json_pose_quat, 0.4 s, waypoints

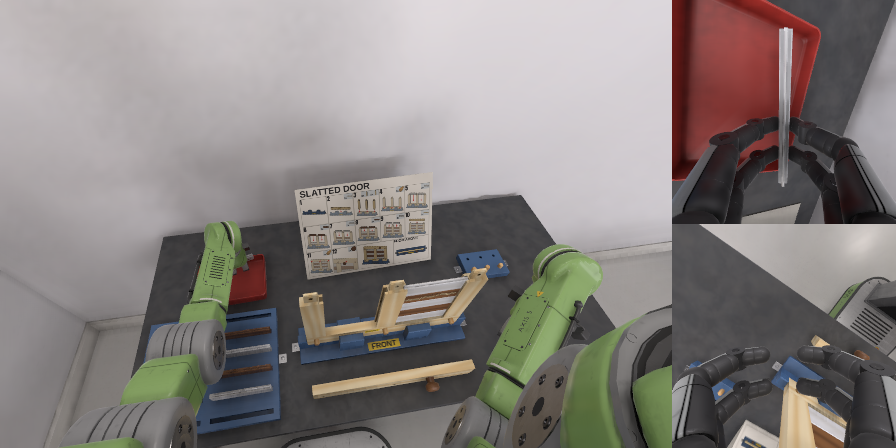R 300 -463 919, -5 -11 -99, -57 82 -6, 25, tips 18 -20 131, 18 20 131, -18 20 130, -18 -20 131. L 668 214 794, 35 10 -93, 90 23 37, 4, tips 18 10 146, 18 -11 146, -18 -10 147, -18 10 146. Base. Head -9 52. Camera 107 -12 1636, 61 -9 -78, -15 -99 0
{"right": {"position": [0.300, -0.463, 0.919], "rotation": [0.041, 0.300, -0.952, 0.043], "gripper": 0.025, "thumb": [0.018, -0.020, 0.131], "index": [0.018, 0.020, 0.131], "middle": [-0.018, 0.020, 0.130], "ring": [-0.018, -0.020, 0.131]}, "left": {"position": [0.668, 0.214, 0.794], "rotation": [0.110, 0.603, 0.775, 0.150], "gripper": 0.004, "thumb": [0.018, 0.010, 0.146], "index": [0.018, -0.011, 0.146], "middle": [-0.018, -0.010, 0.147], "ring": [-0.018, 0.010, 0.146]}, "base": [0.000, 0.000, 0.000], "head": [-0.150, 0.900]}

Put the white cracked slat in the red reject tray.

{"right": {"position": [0.300, -0.463, 0.918], "rotation": [0.042, 0.300, -0.952, 0.043], "thumb": [0.018, -0.021, 0.130], "middle": [-0.018, 0.019, 0.131]}, "left": {"position": [0.668, 0.214, 0.759], "rotation": [0.114, 0.603, 0.775, 0.152], "gripper": 0.000, "thumb": [0.018, -0.001, 0.141], "index": [0.018, 0.006, 0.137], "middle": [-0.018, 0.008, 0.139], "ring": [-0.018, -0.008, 0.137]}}
